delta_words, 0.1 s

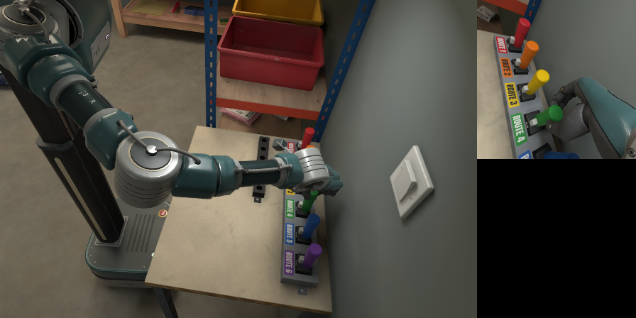R 250 655 464, 0 100 1, 79 -1 61, 23, tips 15 26 124, 24 64 125, 6 64 125, -10 43 56, -22 42 51. Base. Camera 786, 5 75 66, 100 -7 0

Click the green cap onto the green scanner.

R up 3 tipaway 0 close 15t503527490i498484494m499487494r500499500l500500500 B500500500
